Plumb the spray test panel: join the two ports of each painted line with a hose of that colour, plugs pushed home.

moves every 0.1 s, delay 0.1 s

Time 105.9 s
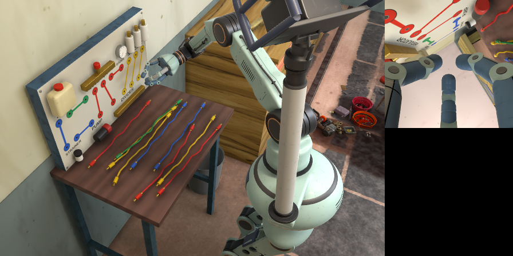C544 R455734553427525436564556447020t500482647i515509647m485509647e533661535

R498516455521482508500
R498516455521482509500
R498516455521481509500
R498516455521481508500
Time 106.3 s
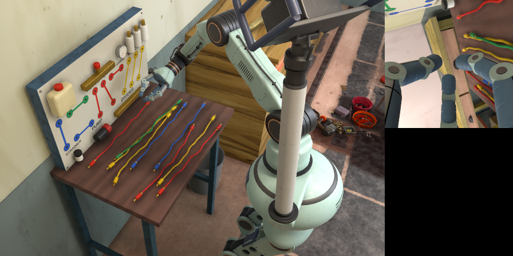C544 R455742532441537428564575486020t500482647i515509647m485509647e527656527

R499516456521481508500
R499516457520481508500
R499517457520481509500
R499519456520481509500
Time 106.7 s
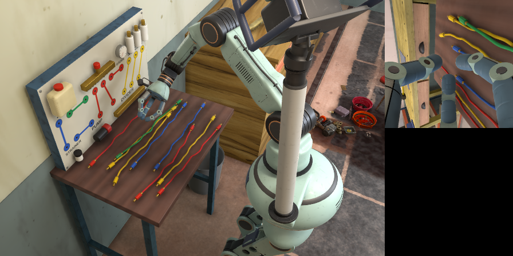C544 R455750513456553427552581527020t500482647i515509647m485509647e522650517

R498522457519482508500
R497526461517484507500
R497528473511490504500
R497526486
